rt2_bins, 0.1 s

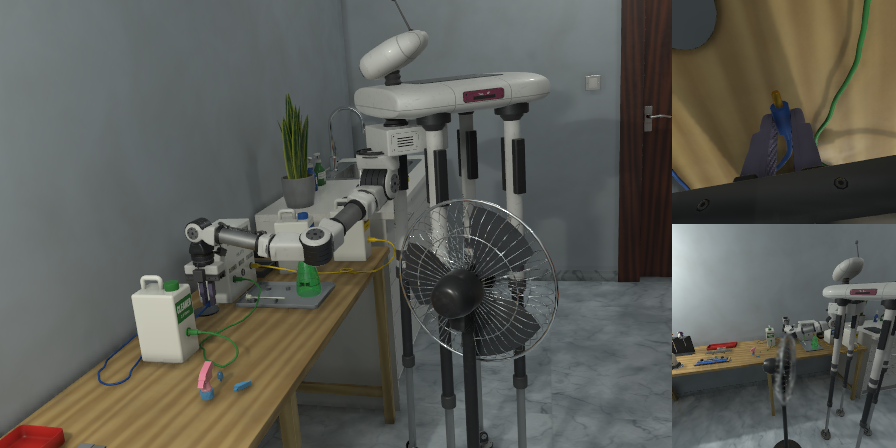R 820 16 88, 0 0 -100, -82 57 0, 14. Base. Camera 946 1981 786, -26 -93 -25, -95 29 -9

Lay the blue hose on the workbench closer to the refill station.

0 118 130 136 120 133 139 254 128 128 128
